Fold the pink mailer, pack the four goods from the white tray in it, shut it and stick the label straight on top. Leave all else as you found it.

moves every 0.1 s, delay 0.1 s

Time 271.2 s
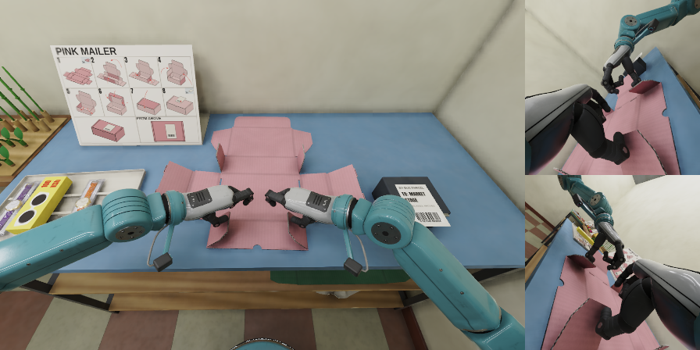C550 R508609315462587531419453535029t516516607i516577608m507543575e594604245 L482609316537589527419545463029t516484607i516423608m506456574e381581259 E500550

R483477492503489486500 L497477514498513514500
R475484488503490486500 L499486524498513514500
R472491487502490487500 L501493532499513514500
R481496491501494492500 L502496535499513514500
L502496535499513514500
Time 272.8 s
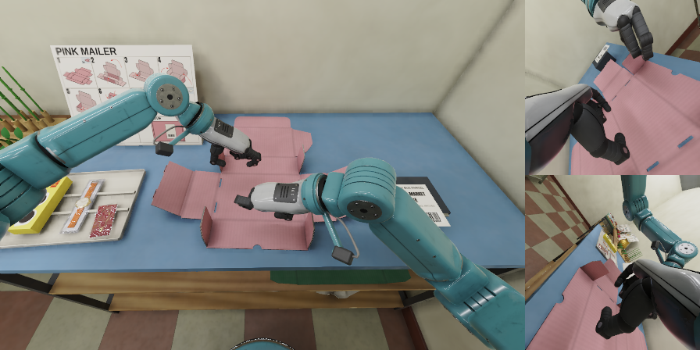C550 R497600310480593530405475516028t516517607i516577608m507543575e584599267 L480599342500599514400500502034t517486612i516417615m506457582e403561293 E500550

Lt499519504i505487502m499443527
Lt500510500i504495500m500467510
Lt499504499i502499500m500481500
hold
hold
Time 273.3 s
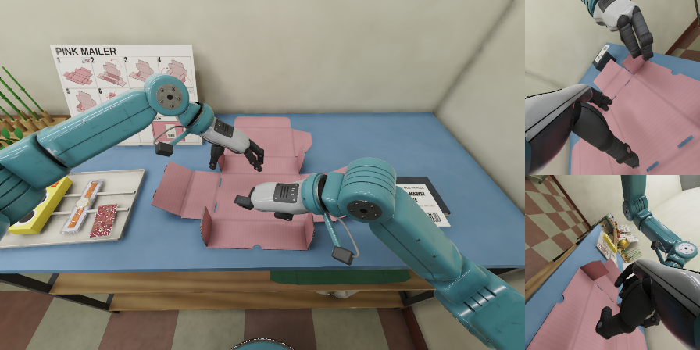C550 R497600310480593530405475516028t516517607i516577608m507543575e584599267 L481599342500599514400500502096t516511623i521395624m504399626e403561293 E500550

hold
Rt501498503i500503505m499501503
Rt502492511i500511513m499501517
Rt502483516i502521516m498520540
Rt496476512i504522510m498550544
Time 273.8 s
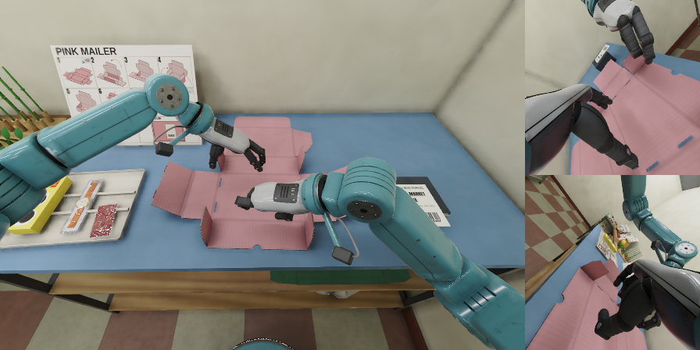C550 R497600310480593530405475516038t518511615i516586618m506543587e584599267 L480599342500599514400500502096t515512623i521394624m504394625e403561293 E500550

Rt498480505i505512504m499559530
Rt499490500i503503500m500542509
Rt500496499i502502500m500519500
hold
hold
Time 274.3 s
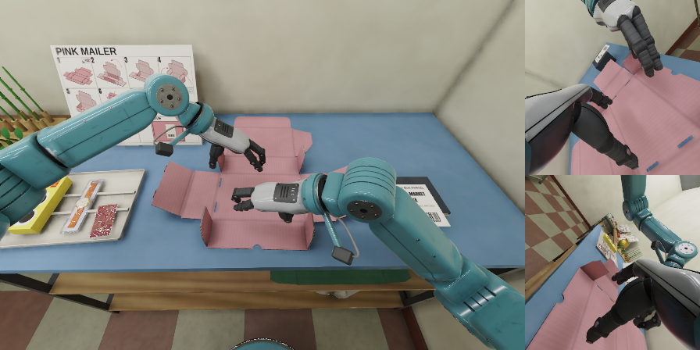C550 R497600310480593530405475516096t516488623i521602625m504605626e584599267 L480599342500599514400500502096t515512623i521394624m504394625e403561293 E500550

Ri500503499
hold
hold
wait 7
Le502507499
Le507517497
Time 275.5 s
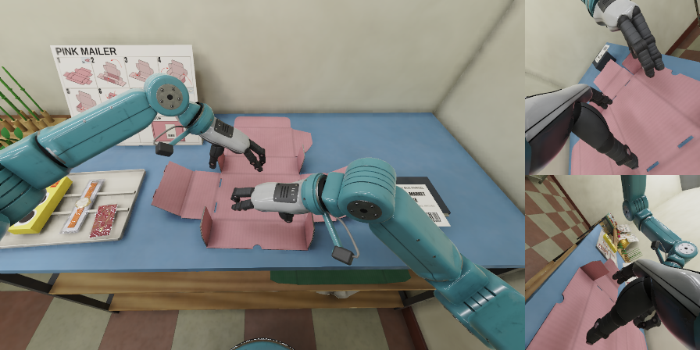C550 R497600310480593530405475516096t515488623i521605624m504606625e584599267 L480599342500599514400500502096t515512623i521394624m504394625e403561293 E500550

Le511525495
L501500500e514526495
Le516526495
Le518525494
Le520524494
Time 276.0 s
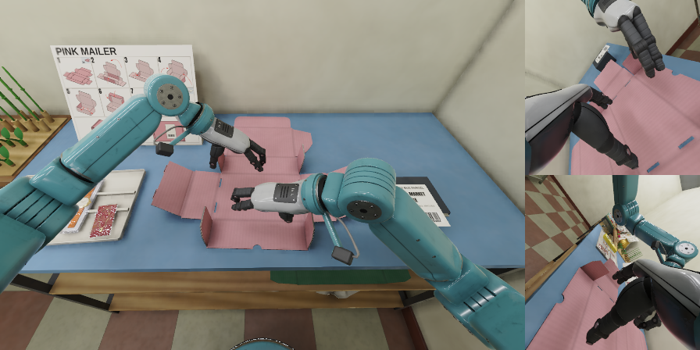C550 R497600310480593530405475516096t515488623i521605624m504606625e584599267 L481599342501599514400500502096t515512623i521394624m504394625e409573291 E500550

L500500500501500500500e522523494
Le523520494
hold
hold
L499500500500500501500
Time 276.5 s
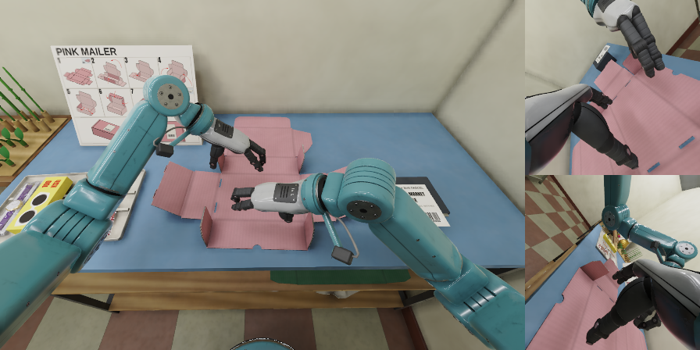C550 R497600310480593530405475516096t515488623i521605624m504606625e584599267 L481600342501599514400501502096t515512623i521394624m504394625e419583288 E500550

hold
hold
hold
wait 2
R477501495504498495500t500502501i500498501m500499500 L489501516t500494501i500502500m500502500
R454502489507496490500t500507501i500493501m500493500 L478501532t500488501i500507501m500508500
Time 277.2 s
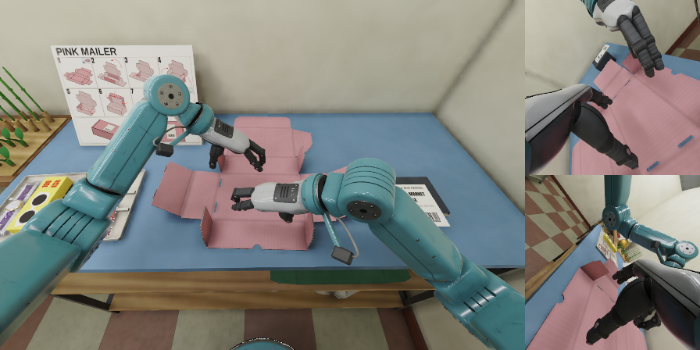C550 R496601310481593530404475515096t515488623i521605624m504606625e584599267 L480600343500599514400500502096t515512623i521394624m504394625e419583288 E500550

R444502487509495488500t500512501i500488501m500488500 L471501540t500484501i500512501m500513500
R446502486509495488500t500513501i500488500m500488500 L472501539t500486500i500514500m500513500
R447502486509495488500t500510501i500490500m500488500 L474500538t500487500i500512500m500512500
R449501487508495489500i500489500m500488500 L475500536t500486500i500512500m500512500
R468500492505497493500t500503498i500489500m500488500e467489510 L484500523t500487500i500513500m500512500
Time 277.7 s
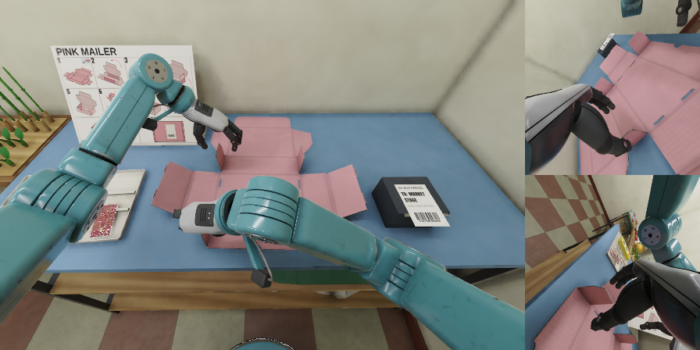C550 R468602303498590544400496504070t515504626i521588626m504589625e556597278 L466600363501599513400500503063t515490624i521413625m504411625e420572295 E500550

R490500497t500507499i500489500m500488500e490494505 Lt500495500i500512500m500512500
R500500499t500509500i500490500m500489500 Lt500498500i500505500m500510500
Rt500511500i500495500m500495500 Lt500498500i500505500m500505500
Rt500511500i500496500m500496500 Li500503500m500503500
Rt500501499i500496499 Lt500501500i500501500m500501500
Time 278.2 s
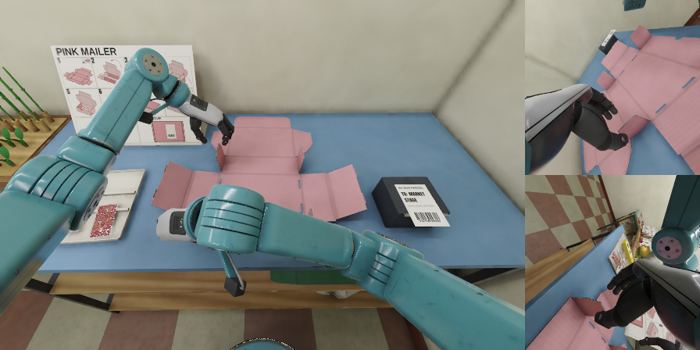C550 R463602302501588547400500502044t515515625i521574626m504574625e548594281 L463600367500599514400500502039t515481624i521426625m504426625e422567298 E500550

Rt500510498i500490498m500494498 Lt501493499i500505499m500504499
R500500500501500500500t500503500i500501500m500499500 Lt500498500i500501500m500501500
R500507503t500504500i500498500m500496500 L501508501t500496500i500504500m500504500
R501518509500500500500t500502501i500498501m500497501 L502520503t500497501i500503501m500504501
R501524513t500503500m500495500 L503527504i500504500
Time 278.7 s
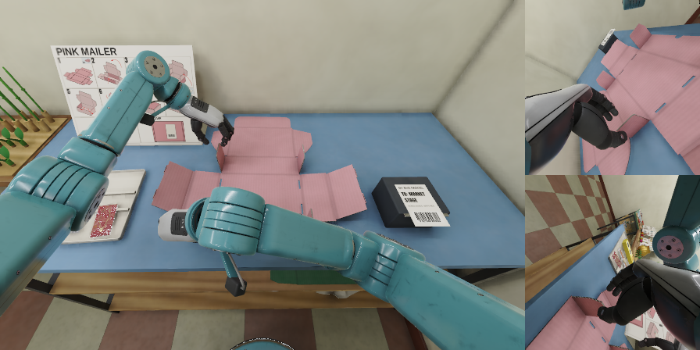C550 R463604303501588548400500502032t515522624i521569625m504569625e548595281 L463603367500599514400500502031t515477624i521431625m504430625e422568298 E500550

R501522512t500504500i500496500m500495500 L502524503t500496500i500505500m500505500
R501516508t500504500i500495500m500495500 L501518502t500494500i500505500m500505500
R501511506t500504500i500495500m500495500 L501512502i500505500m500505500
R500506504t500504500i500495500m500495500 L500507501t500495500i500505500m500505500
R500503501t499504500i500495500m500495500 Lt500495500i500505500m500505500
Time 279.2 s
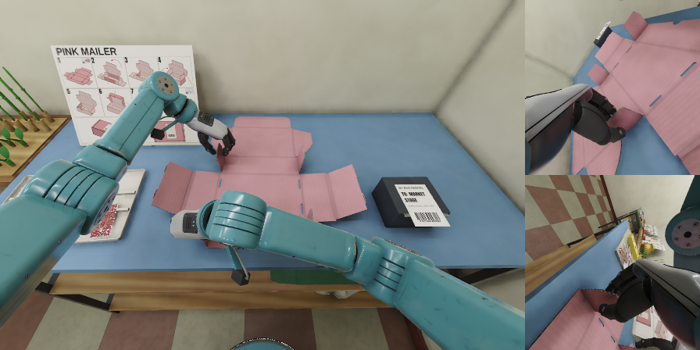C550 R463613308501588547400500502019t516527624i521561626m504561625e552597279 L464613369500599514400500502017t516470625i521438625m504438625e425570297 E500550

Rt499504500i500495500m500495500 Lt499495500i500505500m500505500
Rt500504500i500494500m500495500 Lt499495500i500506500m500505500
Rt500504500i500494500m500495500 Lt500495500i500506500m500506500
Rt500504500i500494500m500495500 Lt500494500i500506500m500506500
Rt500504500 Lt500494500
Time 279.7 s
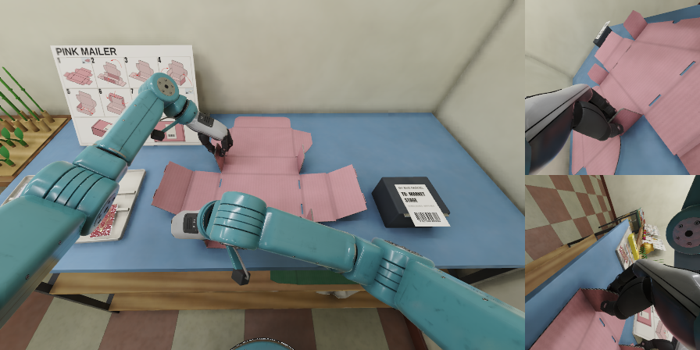C550 R463613308501588547400500502005t515533624i521553626m504554626e552597279 L464613368500599514400500502002t515463625i521446626m504446626e425570297 E500550

Rt500505500 Lt501492497i499506497m500502498
Rt500502500i500497499 Lt502481492i499512494m500505496
Rt501512496i499489496m500495498 Lt504471485i498519490m501509494
Rt503523490i498482492m501491495 L501500500t504470485i498520490m501510495
Rt504529486i497479489m501489494 L502500500
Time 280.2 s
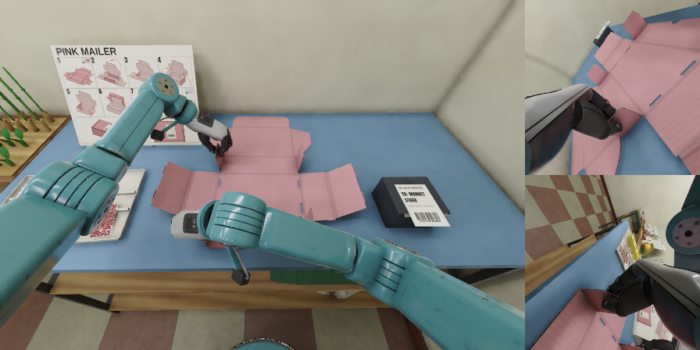C550 R463613307501588547400500502000t515537624i521550625m504551625e552597279 L464613368500599514400500502000t516460624i522448625m504447625e425570297 E500550

R501500500m501490494
Rt503529486i497479489m500489494
hold
hold
hold
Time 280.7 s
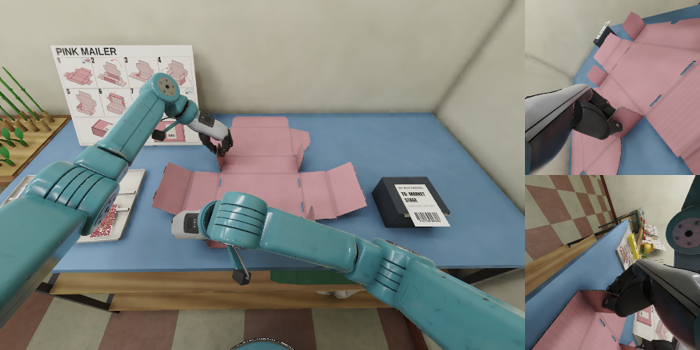C550 R463613307501588547400500502000t515538624i522549625m504550625e553597279 L464613368500599514400500502000t516460624i521448625m504448625e425570297 E500550

R500500502 L501499498
R501500503 L502497494
L501495490501500500500
R501500502 L500494486502500500500
L500493482502501500500
L500495478502501499500
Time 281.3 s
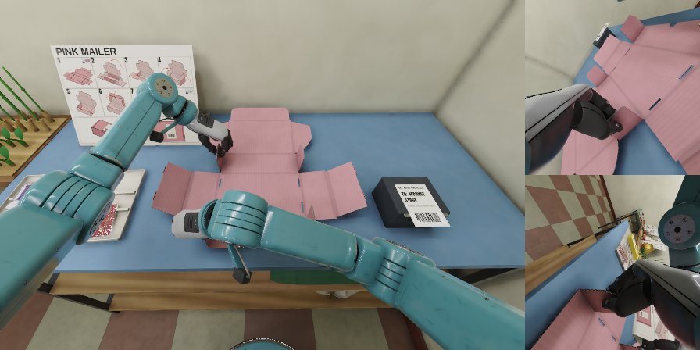C550 R463613308500588547400500502000t515538624i522549625m504550625e553597279 L465611365500599517400500502000t515460624i521448625m504448625e421574295 E500550

L500498474501500499500
L500502472501500500500
R501501505 L500506472502501500500
R501500507499501499500 L500509473502501500500
R501498511498501499500 L500512476501500500500
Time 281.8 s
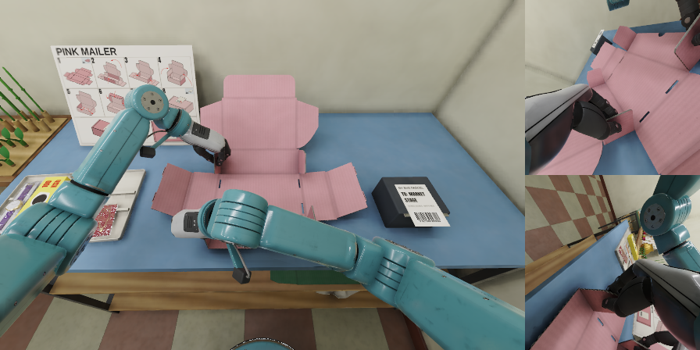C550 R463613308500588547400499502000t515538624i522549625m504550625e552597279 L464610354501597523400500502000t513460624i521448625m504448625e412584286 E500550

R502496514497501500500 L500513480500500500500
R502494518496500500500 L500513485500501500500
R502494523495500500500 L500512490t508471486i498521490
R502495526494501500500 L500507493
R502497527494501500500 L500504496499500500500
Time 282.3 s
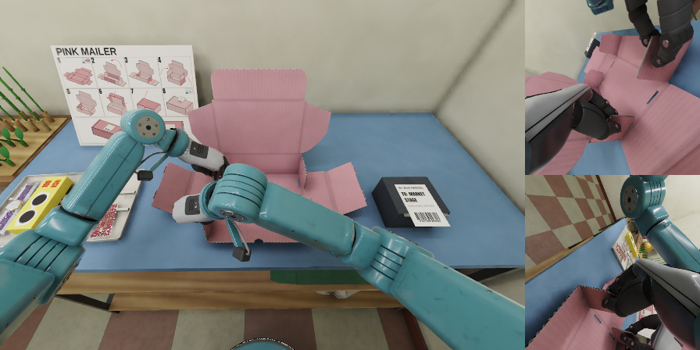C550 R463610314501592539400500502000t516538624i522549625m504550625e551593283 L464615346501596527400500503000t512460624i521448625m504447625e408590278 E500550

R502501529494500500500
R502505528493500500500
R502509526493500500500e499488511
R502512523494500500500e502486512 Lt509471485
R502513519496500500500e502488510
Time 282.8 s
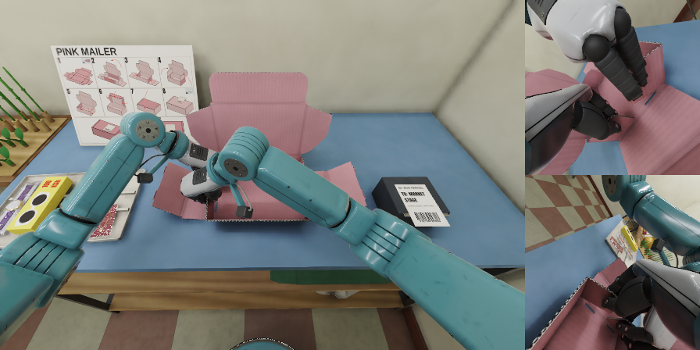C549 R464611326500597526400500502000t516538624i522549625m504550626e549587288 L464615346501596527400500502000t512460624i521448625m504447625e408590278 E500550

R502512515497501500500e501492506
R502509509e501496503
hold
L501502497
Lt510471486
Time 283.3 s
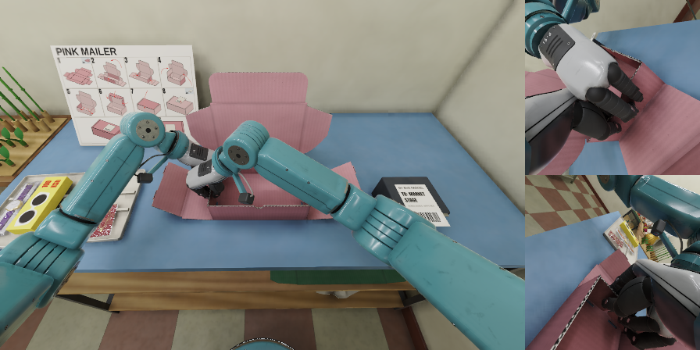C550 R464615331500598520400499502000t516537624i522549625m504550625e549583291 L464615346501596527400500502000t513460624i521448625m504448625e408590277 E500550

Rt501522491i498485493m501491495
Rt500508498i499495498m500497499 L501505498498499500500
Rt500499500i501500500m500501500 L501508498499498500500
Ri501501500m500501500 L500508498
R501500501t500499500i501502500m500502500
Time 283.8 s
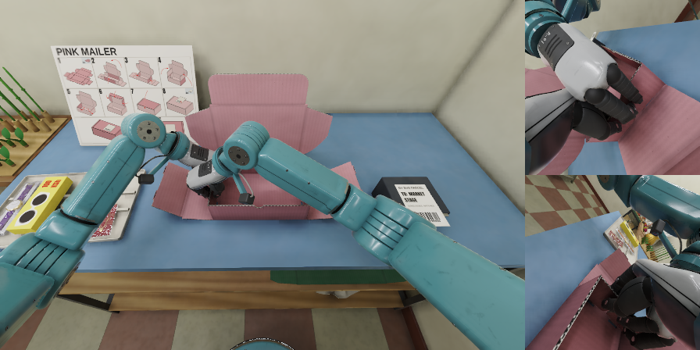C549 R464615331500598521400499503000t516536624i521550625m503551626e549583291 L465616346501596527400500501000t514460624i521448625m504448624e408591277 E500550

R501488495501499499500t500498500i500502500m500503500
R501474488502497500500t500495500i500508500m500507500
R502464482503498500500t500490500i500517501m501512500
R504464477504499500500t500488500i500516500m501515500
R512475468505500500500t500493500
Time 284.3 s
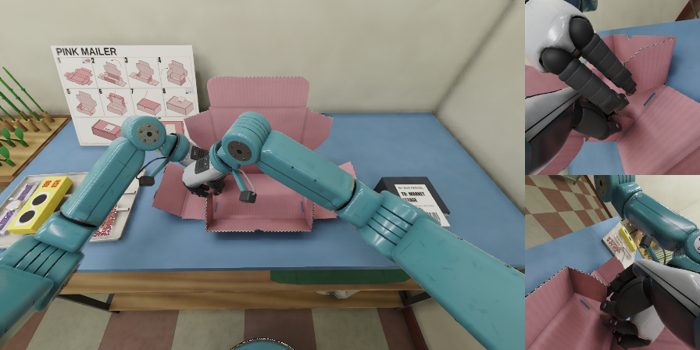C549 R465605326500597524400500500014t516530624i522559626m503559626e551581292 L464616345501596528400500501000t514460624i521448625m504448624e408591277 E500550

R521490460505500499500t500498500
R525504457504500499500 L500505499506500500500t510470485i499521489m500509496
R525513459504500500500 L501506497513500500500
R523522464505500500500i499500500 L501506496516499501500
R521530471505500500500 L501505497515499501500
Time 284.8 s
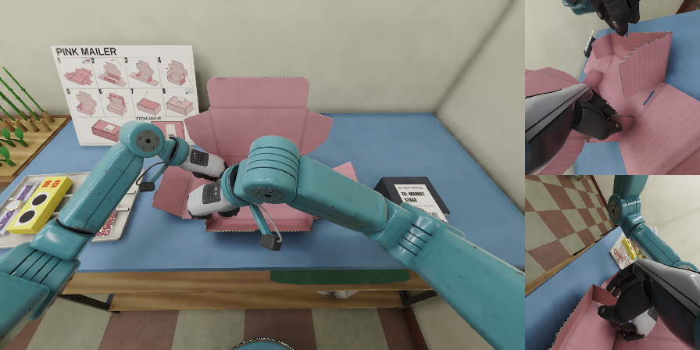C549 R475601307500594533400500500031t516524624i522569625m504570626e563587288 L465617345501593537400501501000t514460624i520448625m504448625e406593273 E500550

R514540484504500499500 L500504498510500500500
R508544494504500499500
R503530499
R501511500
hold
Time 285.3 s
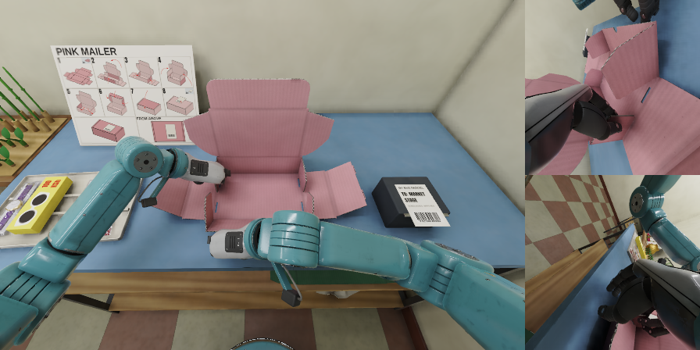C549 R482619299500591541400500500031t516524624i521569625m504570626e573596277 L465617344500586550400500500000t514460624i520448625m503448625e403596267 E500550

hold
R500500500
hold
R499500500
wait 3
R501495509
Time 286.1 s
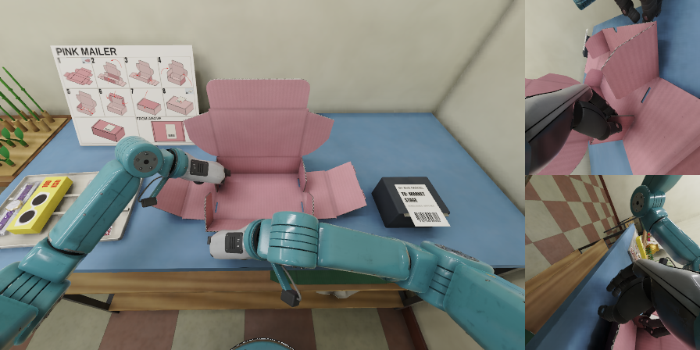C550 R482619299500591540400500500031t516524624i521569625m504570626e573596277 L465617344500586550400500500000t514460624i520448625m503448625e403596267 E500550

R501490517500499500500
R501487520497499500500
R501487520492500500500
R500488521489500500500
R500490521487500500500m499499499 L500503500501501500500
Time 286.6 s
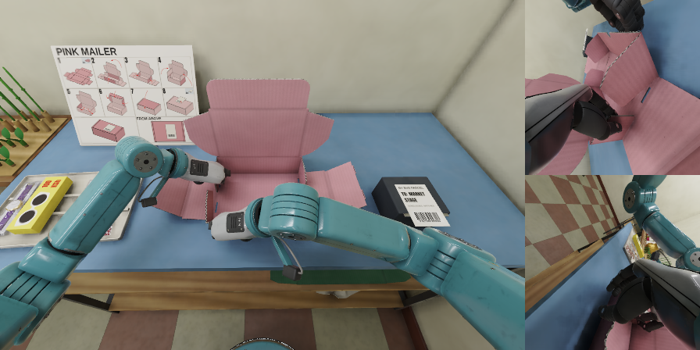C549 R482614306500593536400500499031t516524624i521569625m505570626e573592282 L465617345500586550400500500000t514460624i520448625m503448625e403596267 E500550

R500492521488500500500 L500504499507502498500
R500495519490501500500 L499505498514504496500
R500497512 L498505496517505495500
L499506496518505495500e493511472
L500506497518505495500
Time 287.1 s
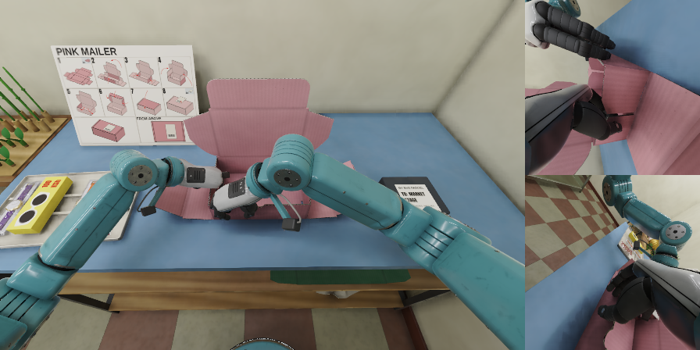C550 R482611314500598518400500499030t516524624i521569625m504569625e570587288 L465617344507576564400504505000t514460624i520449625m503448625e400598260 E500550

L499506497518505495500
Rm500501501 L499506497518505495500
L499506497517504496500
L500507497511501500500
R499501501499500500500 L501508497505497503500t503470485i499520490m502510494
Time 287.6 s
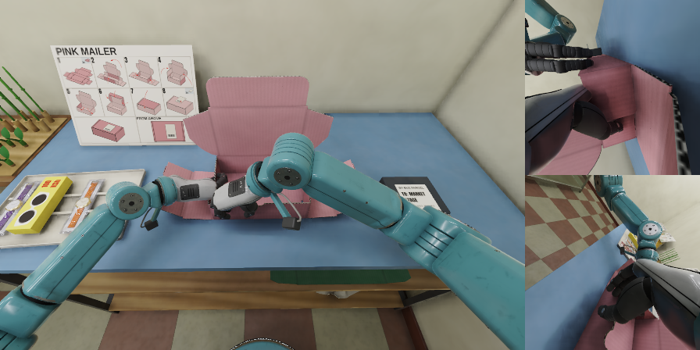C549 R482610314500598518400500499030t516524624i521569625m504569625e570586288 L465616344519551584402510516000t516460624i520449625m503448625e397601249 E500550

hold
R500500501
Rm499501500
hold
hold
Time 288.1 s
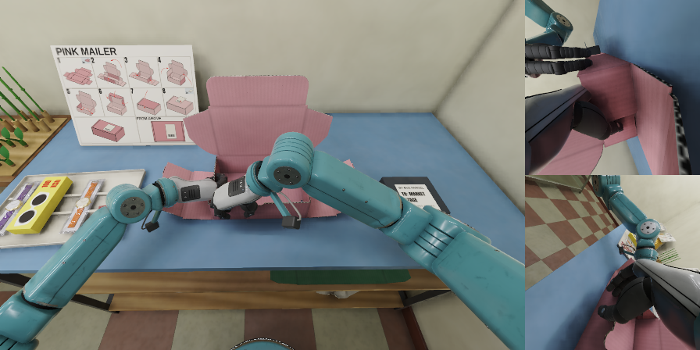C549 R482611314500599517400500499030t516524624i521569625m504569625e570586288 L464616344515551585401508513000t516460624i522449625m506448625e398602248 E500550

hold
R500487497t499495500i500506500m500507500
R502475495501501500500t499489500i500511500m500514499
R516471503504502501500t500488500i500512500m500515499
R533475514507504502500t500492500m500507500
R543485520508505503500m500501500
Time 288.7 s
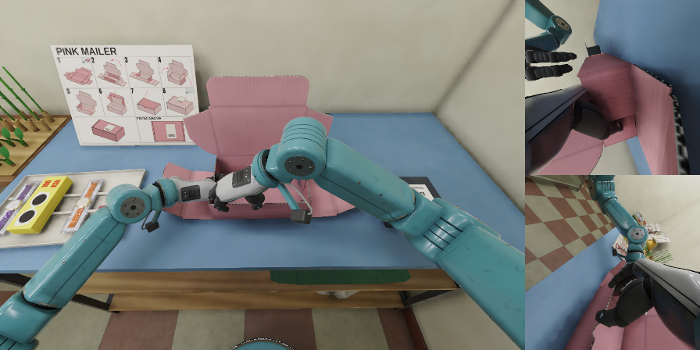C549 R487601315499598522400499502054t515513624i521581626m504584625e572584290 L465616344515551585401508513000t516460624i522449625m506448625e398602248 E500550

R546494521509506503500
R548498521509506503500
R548498520509505503500
R548499520509505502500
R548500520509506502500
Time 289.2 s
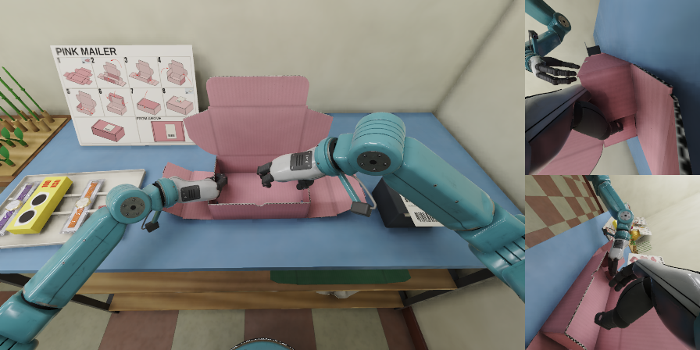C549 R512597327496592538401492511056t515511624i521582625m504583625e594582281 L465616344515551585401508513000t516460624i522449625m506448625e398602248 E500550

R549502516509506503500
R550504512509505503500
R551505509509505502500
R551506508509506502500
R549513504509506503500
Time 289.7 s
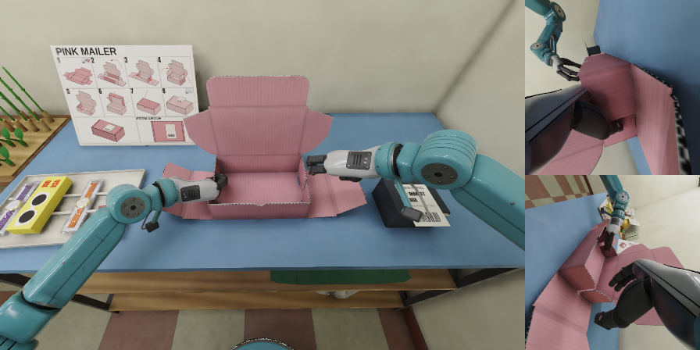C549 R539598334497585553403484519056t515511624i521582625m504583625e614577262 L465616344515551585401508513000t516460624i522449625m506448625e398602248 E500550

R544519501508505503500
R526514499505503501500
R509505500
hold
hold
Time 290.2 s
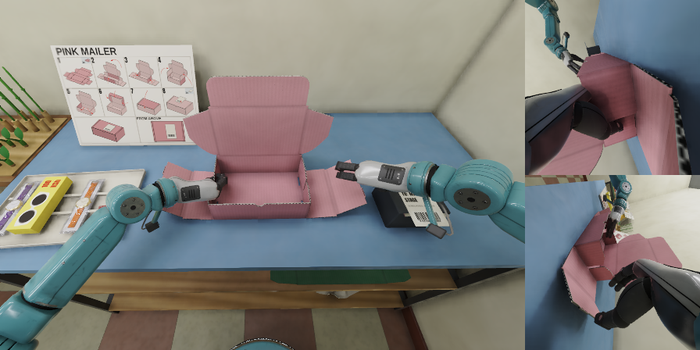C549 R554603335497579561405479523056t515511624i521582625m504583625e625569248 L465616344515551585401508513000t516460624i522449625m506448625e398602248 E500550

R506512509500500501500t500504500i500497500m500498500
R512522515501499502500t500506500i500495500m500495500
R508524512501499502500 L501509498
R501519504500500502500t500504500i500495500m500495500
R493509500500500502500t500504500i500495500m500496500
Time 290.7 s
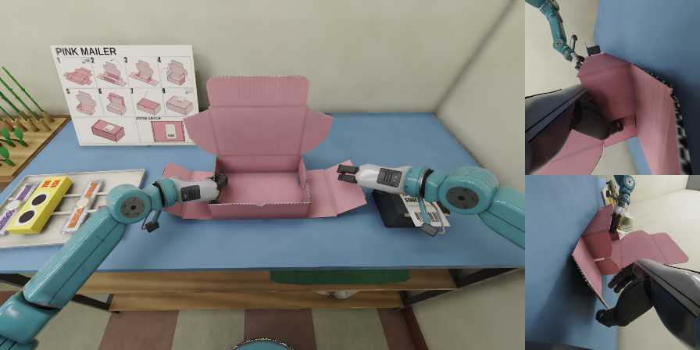C549 R557611339495578562405477522047t515516624i521578626m504579625e623571248 L465616344515551585401508513000t516460624i522449625m506448625e398602248 E500550

R488500500t500504500i500495500m500496500
R489497500t500504500i500495500m500496500
R492496501t500501500i500495500m500496500
R493496500t500499500i500494500m500496500
R493497500i500494500m500496500
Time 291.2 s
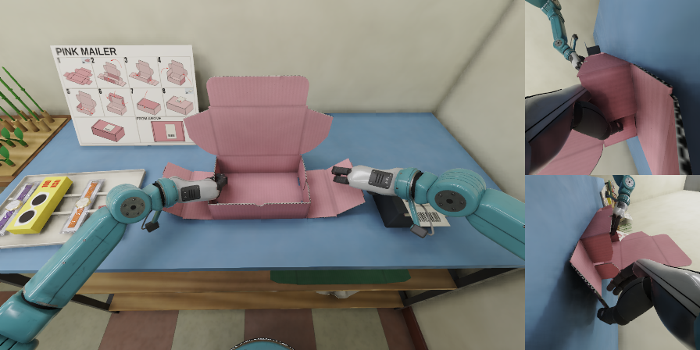C549 R552611339494578562406475522036t514520625i521570626m504572625e621574249 L465616344515551585401508513000t516460624i522449625m506448625e398602248 E500550

R493497500500500499500i500494500m500496501
R493498500i500494500m500496501
R493498501i500494500m500495500
R494499501i500494500m500494500
R493499500500500499500i500494500m500494500
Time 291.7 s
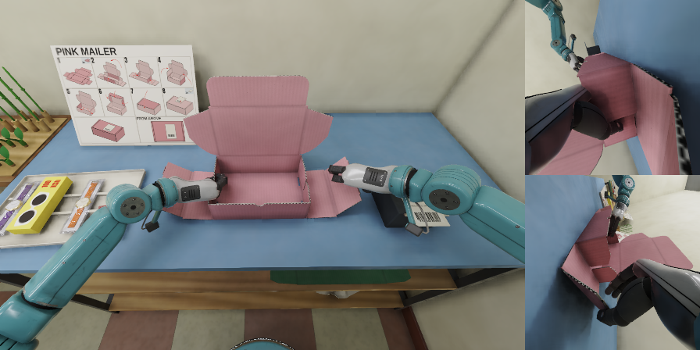C549 R549610339495578562405476522030t514517624i521560626m504565626e620576251 L465616344515551585401508513000t516460624i522449625m506448625e398602248 E500550

R493499500i500494500m500494500
Ri500494500m500494500
R499500501i500495500m500494500
Rm500494499
Rt501500500m500494499
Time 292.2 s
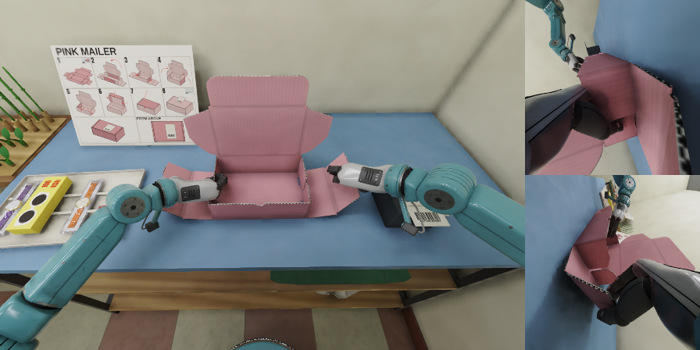C549 R547609339495578562405477522021t514518624i521552626m504556626e619578252 L465616344515551585401508513000t516460624i522449625m506448625e398602248 E500550

Rt501511499i500493498m500498499
Rt502522495i499487494m501497497
Rt503531491i498482491m501494496
Rt503525491i498486492m501494496
Rt503524492i498483491m500493498
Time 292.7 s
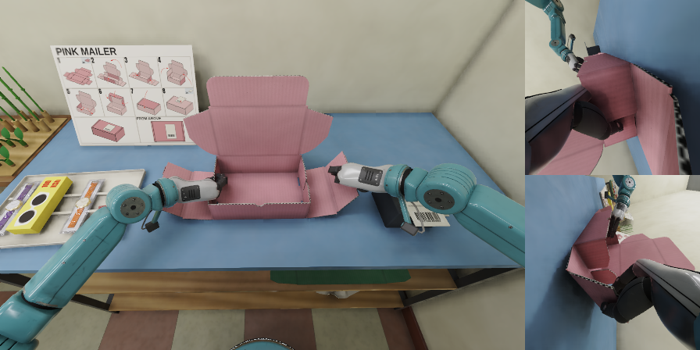C549 R547609339495578562405477522000t515532622i521544623m505548622e619578252 L465616344515551585401508513000t516460624i522449625m506448625e398602248 E500550

Rt503524491i497482490m500494499
Rt503525491m500494499
R499502500499500499500t503526490m500493498
R496504500499498496500
R493506501498497493500
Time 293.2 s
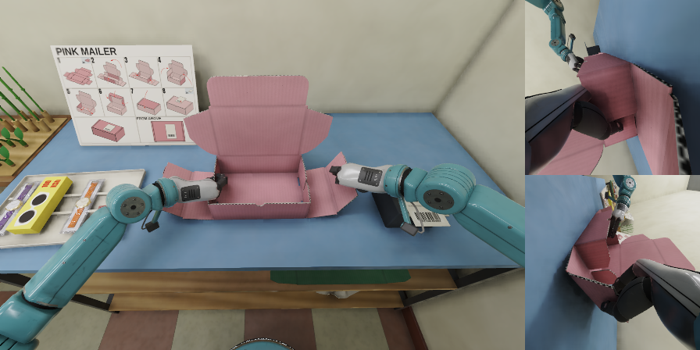C549 R546610339495579562405478521000t515531623i521543623m503546624e619578252 L465616344515551585401508513000t516460624i522449625m506448625e398602248 E500550

R490508501498496491500m502493496
R489509500498496490500
R488507500497496489500i497485491m502492495
R489505500497496489500
R493503500
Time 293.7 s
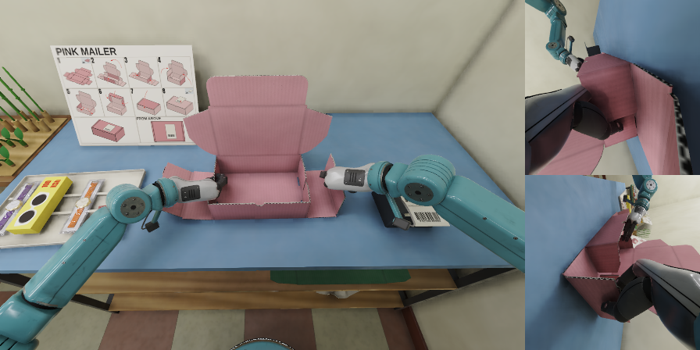C549 R542613339505580559401496514000t514531623i521542623m506546623e614580259 L464616344515551585401508513000t517460624i522449625m506448625e398602248 E500550

R496501500499499498500
hold
hold
R499501500
R498498500500500501500
R496487500500500503500t505526490i497485492m498492495
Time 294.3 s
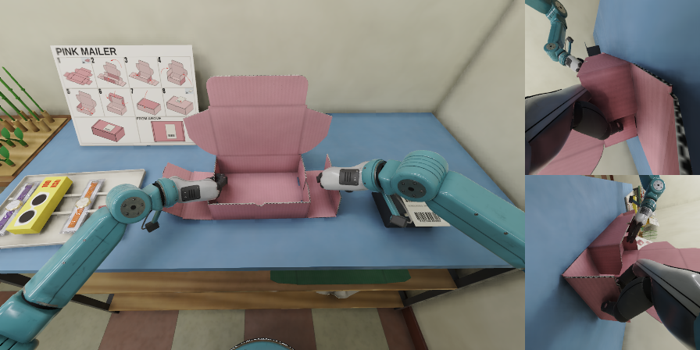C549 R541613339508581559401500513000t514531623i521542623m507545623e612581261 L464616344515551585401508513000t517460624i522449625m506448625e398602248 E500550

R493475501500499504500
R487469501500498502500
R480470500500498499500
R471474500499498495500
R465480500499498492500t507526490m501490494
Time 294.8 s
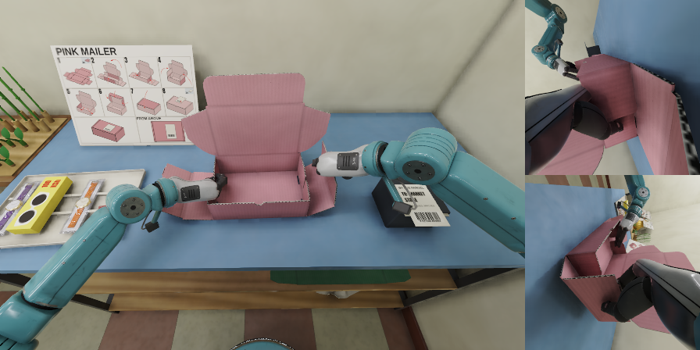C549 R535600339506581559401499510000t514532623i521542623m504546624e611578266 L464616344515551585401508513000t517460624i522449625m506448625e398602248 E500550

R462487500499499489500
R463492500499499487500
R467497500499500487500
R475500500499500489500i498486492m501489492
R486501500499500494500
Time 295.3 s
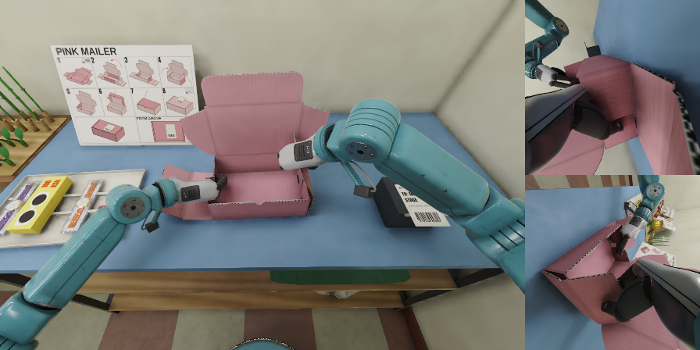C549 R517595339522579558403521508000t514532623i521542623m504547624e592577285 L464616344515551585401508513000t517460624i522449625m506448625e398602248 E500550

hold
hold
hold
R523499501500500509500t505519494i499490495m501492495 Lt502470485m499508495
R546498501501500517500t502506499i500497499m500497499
R552503501502501519500t500499500i500501500m500501500 L502508498504500501500
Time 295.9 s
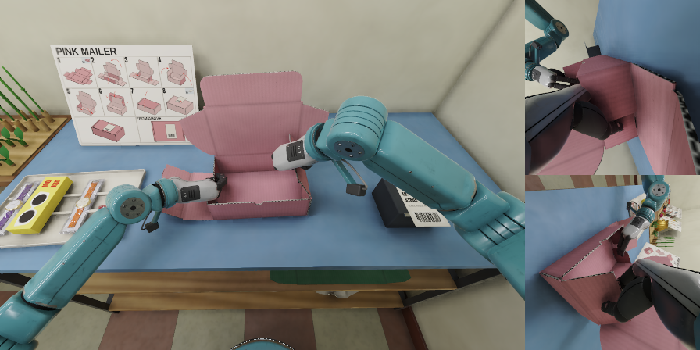C550 R519595339521579557402520508000t514532623i520543623m504547623e592577285 L465616344515551585401508513000t517460624i522448625m505448625e398602248 E500550

R542508501502502519500t500499500m501502500
R531510501502505518500t500498499i500501500m500503500
R525508500502507516500t500498499i500501500m500503500
R516499494503509515500t500495500i500509501m500509501
R509487488503511514500t501490501i500517501m500512501
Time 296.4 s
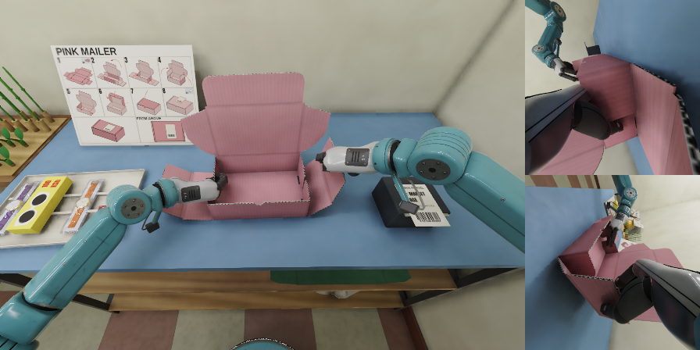C549 R538598339498580560402486515004t514528623i521545624m504549624e614578262 L465616344515551585401508512000t516460624i522448625m504448625e398602248 E500550

R507478486503512512500t501487502i500524502m500515501
R511475489503513511500t501484501i500523501m500517501
R521485497504514510500t500490501i500518501m500515501
R529500505504514509500t500496500m500513501
R529515509505513510500t500501500
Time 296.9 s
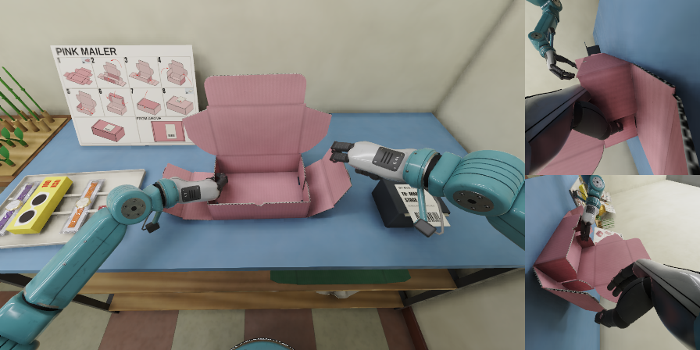C549 R546588334494575566413464534047t515511625i521575625m504572625e621576248 L465616344515551585401508512000t516460624i522449625m504448625e398602248 E500550

R524524508506512511500t500504500
R514519505504507507500
R505508502501503502500t500502500
hold
hold
